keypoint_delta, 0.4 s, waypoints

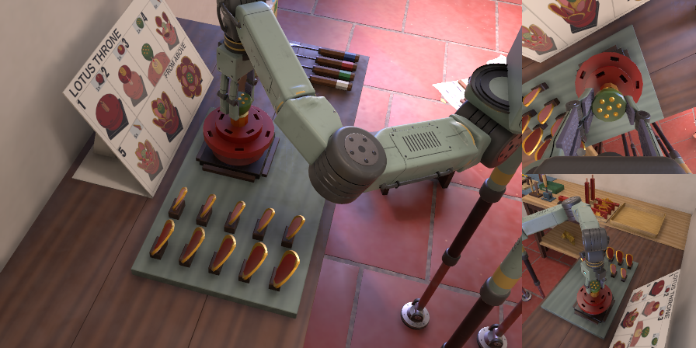R -6 794 868, 0 100 0, 66 0 75, 48. Base. Camera 971, 4 76 64, 100 -5 0

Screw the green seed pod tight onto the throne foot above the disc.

R499500501481500501518500497 B500500500
